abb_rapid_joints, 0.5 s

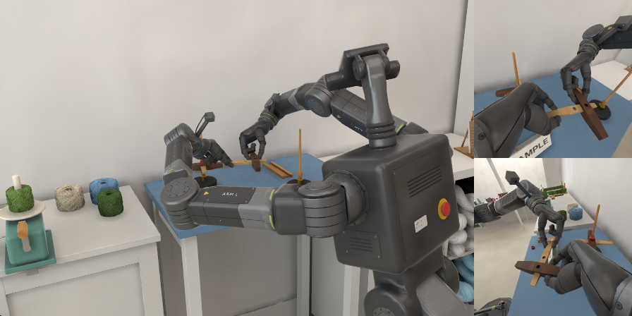R joints 130 -11 148 57 84 98 118, 596 -85 124, -56 43 -71, 61 79 0, 8, tips 15 30 124, 16 62 126, 6 44 70, -10 40 62, -20 37 57. L joints 95 26 -67 69 113 -60 13, 621 -1 122, -39 -60 -70, -82 58 -4, 3, tips 15 -33 124, 16 -57 125, 7 -45 63, -10 -43 56, -21 -40 55. Torso joints 143. Base. Camera -493 957 638, 71 -63 -32, -67 -74 -4
T_ROB_R: MoveAbsJ [130.4,-11.4,147.8,56.5,84.3,98.2,117.6], vmax, fine, tool0;
T_ROB_R: g_MoveTo 8.3;
T_ROB_R: Set_thumb [15.2,29.7,124.2];
T_ROB_R: Set_index [15.9,62.5,125.5];
T_ROB_R: Set_middle [6.2,43.6,69.7];
T_ROB_R: Set_ring [-9.5,39.8,62.0];
T_ROB_R: Set_little [-19.8,37.4,57.2];
T_ROB_L: MoveAbsJ [94.8,26.4,-66.9,68.9,112.9,-60.2,13.4], vmax, fine, tool0;
T_ROB_L: g_MoveTo 3.1;
T_ROB_L: Set_thumb [15.4,-32.8,123.6];
T_ROB_L: Set_index [16.0,-57.0,124.9];
T_ROB_L: Set_middle [6.8,-44.8,62.8];
T_ROB_L: Set_ring [-9.7,-42.6,56.0];
T_ROB_L: Set_little [-20.9,-39.8,54.6];
Set_torso [143.1];
Set_base [0.0,0.0,0.0];

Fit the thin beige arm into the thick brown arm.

T_ROB_R: MoveAbsJ [130.1,-11.4,147.8,56.2,84.4,98.2,117.6], vmax, fine, tool0;
T_ROB_R: g_MoveTo 0.0;
T_ROB_R: Set_thumb [16.4,43.2,120.4];
T_ROB_R: Set_index [17.2,50.2,121.8];
T_ROB_R: Set_middle [6.1,43.5,70.1];
T_ROB_R: Set_ring [-9.7,40.0,62.2];
T_ROB_R: Set_little [-19.2,37.3,57.5];
T_ROB_L: MoveAbsJ [95.0,26.5,-69.4,74.2,111.8,-56.2,18.4], vmax, fine, tool0;
T_ROB_L: g_MoveTo 0.2;
T_ROB_L: Set_thumb [16.7,-43.7,120.6];
T_ROB_L: Set_index [17.7,-46.0,120.9];
T_ROB_L: Set_middle [6.7,-44.8,62.7];
T_ROB_L: Set_ring [-9.9,-42.8,55.5];
T_ROB_L: Set_little [-20.3,-39.8,54.9];
Set_torso [144.2];
